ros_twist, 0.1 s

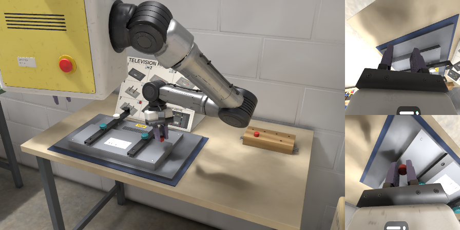R 255 -193 916, -24 -18 -95, -58 82 -1, 20. L 400 300 959, 0 -1 -100, 71 -70 0, 42. Base. Camera -749 -486 1531, 87 22 -45, 24 -97 -1

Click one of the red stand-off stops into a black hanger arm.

right_twist: {linear: {x: -0.089, y: 0.211, z: -0.001}, angular: {x: 0.00, y: 0.00, z: 0.00}}
right_gripper: {position: 0.000}
left_twist: {linear: {x: 0.000, y: 0.000, z: 0.000}, angular: {x: 0.00, y: 0.00, z: 0.00}}
left_gripper: {position: 0.042}
cmd_vel: {linear: {x: 0.000, y: 0.000}, angular: {z: 0.00}}
